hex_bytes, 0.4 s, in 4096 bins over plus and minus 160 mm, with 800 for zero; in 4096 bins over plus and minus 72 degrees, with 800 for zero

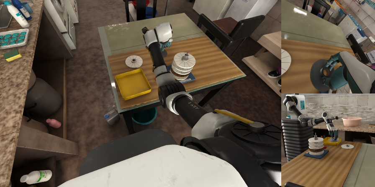R 134 529 639, 0 100 -1, 35 1 93, 26, tips 15 25 124, 24 66 125, 6 64 125, -10 42 56, -22 42 51. Base. Camera 670, 1 86 51, 100 -1 0

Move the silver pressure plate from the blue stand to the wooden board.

91F83FBDF7FE7FF81EE25800800800800800800800800800800800800800800800800800800
